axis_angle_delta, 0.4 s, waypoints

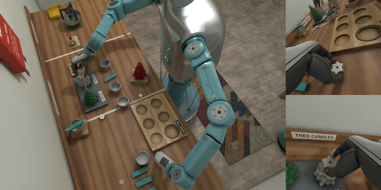R 658 58 97, 14 43 -89, 95 -32 0, 18, tips 15 23 124, 15 67 125, 7 44 63. L 328 597 17, -17 -14 -98, -65 76 0, 25, tips 15 -19 124, 15 -75 125, 6 -43 74. Base. Camera 473 770 1017, -11 -47 -87, -97 24 0

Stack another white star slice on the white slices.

right position: 0.0 0.0 0.0; rotation: 0.44 0.38 0.81 0.4; gripper: 0.3; thumb: 0.1 0.0 0.0; index: 0.0 -0.1 0.0; middle: 0.0 0.0 0.0
left position: 0.0 0.0 0.0; rotation: 0.25 0.15 0.96 0.6; gripper: 1.8; thumb: 0.0 -0.4 0.0; index: 0.0 0.5 0.0; middle: 0.0 0.0 0.0
base: 0.0 0.0 0.0
